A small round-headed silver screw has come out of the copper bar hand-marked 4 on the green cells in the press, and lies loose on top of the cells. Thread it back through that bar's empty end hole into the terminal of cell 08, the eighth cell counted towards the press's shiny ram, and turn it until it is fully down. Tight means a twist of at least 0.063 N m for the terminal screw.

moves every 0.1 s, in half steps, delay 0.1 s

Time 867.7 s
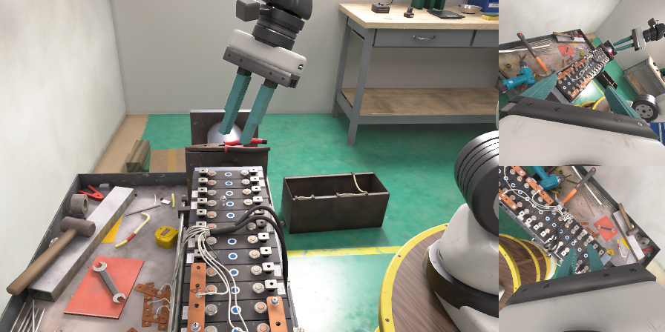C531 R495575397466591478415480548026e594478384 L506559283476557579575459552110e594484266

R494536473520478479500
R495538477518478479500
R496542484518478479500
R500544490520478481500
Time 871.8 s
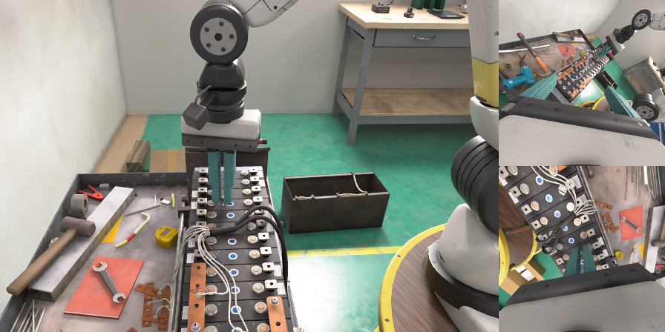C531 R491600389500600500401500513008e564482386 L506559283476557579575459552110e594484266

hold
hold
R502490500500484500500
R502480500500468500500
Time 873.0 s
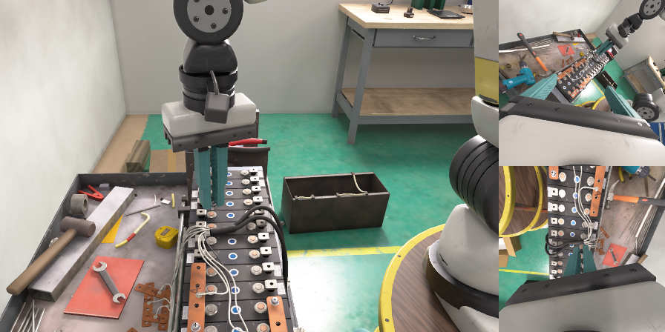C531 R487589370500600500411500455008e566481383 L506559283476557579575459552110e594484266

R490508420498462500500
R491516426498462500500
R494524448500462500500
R497526468500456500500
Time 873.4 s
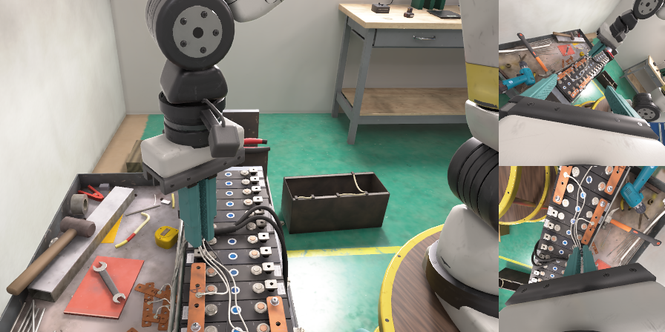C531 R485591353500600500427500431008e560482380 L506559283476557579575459552110e594484266

R499516488498434500500
R502504498498410500500
R502500502500400500500
R502500502500398500500
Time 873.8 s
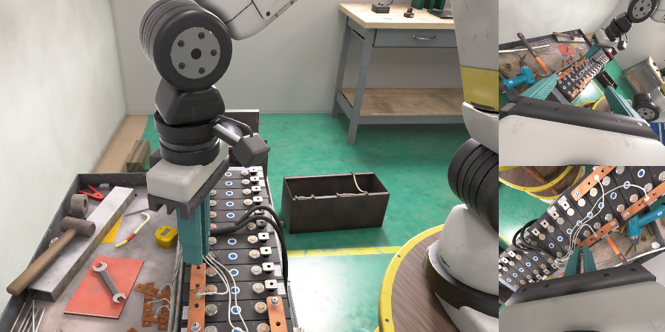C531 R485594350500600500475500403008e556483380 L506559283476557579575459552110e594484266

R502500502500398500500
R502500502500396500500
R502500500500396500500e489506515
R500500502500396500500
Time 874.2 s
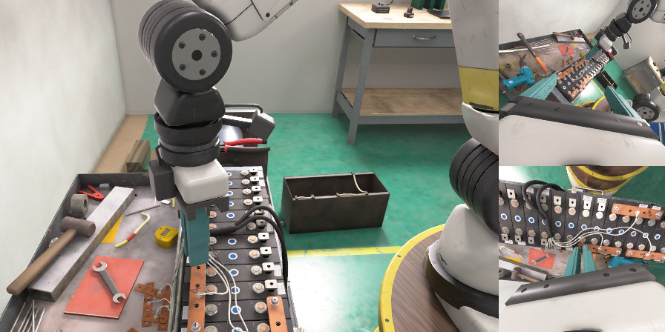C531 R485594350500600500542500409008e556484381 L506559283476557579575459552110e594484266

R500500502500396500500
R502500500500398500500
R504500499500398502500
R502500502500396502500
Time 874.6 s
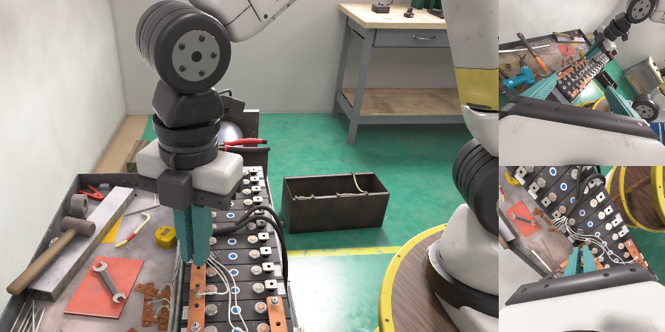C531 R484595350500600500597500475008e555484384 L506559283476557579575459552110e594484266

R502500502500396500500
R502500502500396500500
R502500502500396500500
R502500502500398500500
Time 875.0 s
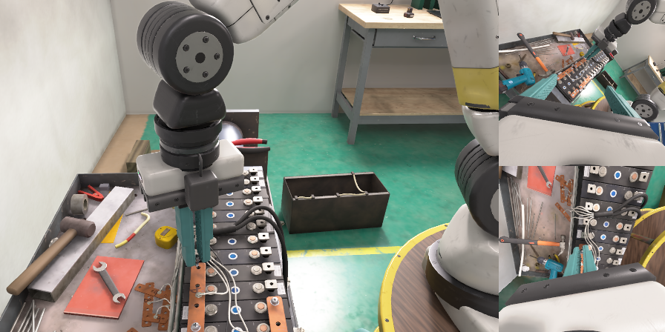C531 R484595351500600500591500542008e554485386 L506559283476557579575459552110e594484266

R502500500500398500500e488510519
R502500500500396500500
R500500502500396500500
R502500500500404500500
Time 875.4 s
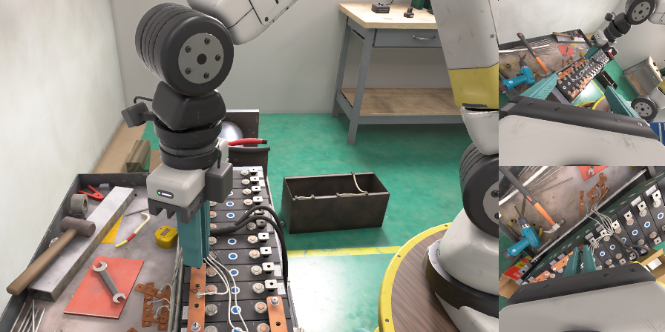C531 R484595351500600500525500597008e553486389 L506559283476557579575459552110e594484266

R502498502500440500500
hold
hold
hold
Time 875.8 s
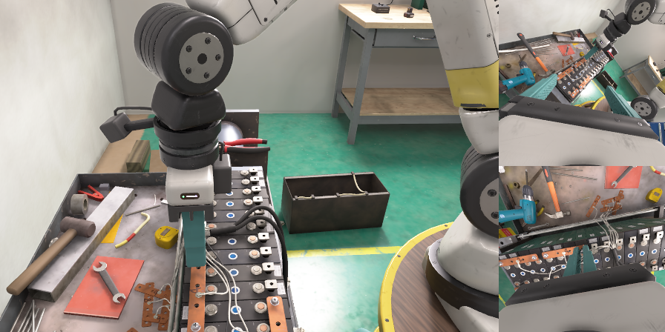C531 R484595351500600500489500599008e552487391 L506559283476557579575459552110e594484266

R504502499
R504504499
R504506501
R502508502
R500506500
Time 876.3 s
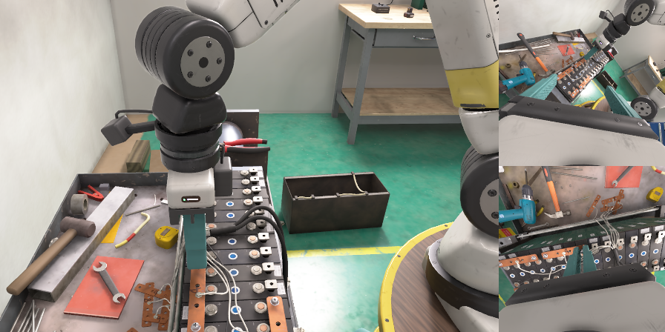C531 R485596351500600500489500599008e552487391 L506559283476557579575459552110e594484266

hold
R502500500
hold
R504500501
R502500502
